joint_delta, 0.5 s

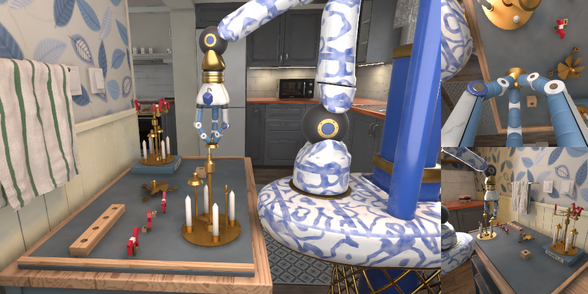R joints 12 -8 2 128 0 59 26, 347 -54 1034, 2 -1 -100, 80 -59 2, 7, tips 0 -8 146, 12 7 146, -11 7 146. Torso joints 516. Camera 321 668 1191, 1 -97 -25, -100 -1 -1

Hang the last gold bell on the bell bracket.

R405423648495545581678493t500510495i486494493m513493493
